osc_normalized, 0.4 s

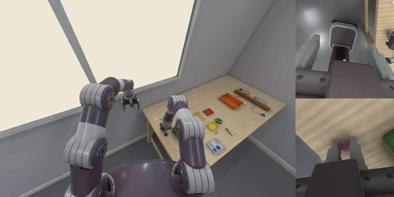R 450 -223 24, 10 -1 -100, -7 -100 0, 21. L 510 50 323, 0 0 -100, 0 -100 0, 94. Base. Camera 25 -11 906, 70 -9 -71, -13 -99 0

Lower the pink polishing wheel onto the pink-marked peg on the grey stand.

[-0.095, -0.233, 0.397, 0.002, 0.002, -0.231, 0.68, -0.004, 0.003, 0.002, 0.000, 0.000, 0.000, -1.00, 0.000, 0.000, 0.000]
